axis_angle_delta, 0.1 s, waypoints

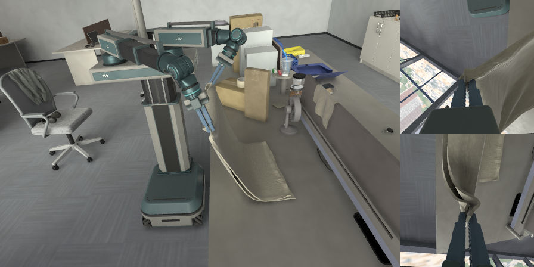R 681 386 391, 12 33 -94, -3 94 33, 5. L 300 394 428, 25 -58 -78, 7 81 -58, 4. Camera 1442 432 848, -84 -9 -53, -5 99 -10

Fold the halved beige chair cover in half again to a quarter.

right position: 0.0 0.0 1.0; rotation: 0.88 -0.47 -0.04 6.0; gripper: 0.0
left position: 0.0 0.0 0.0; rotation: -0.53 0.82 0.22 0.3; gripper: 0.0
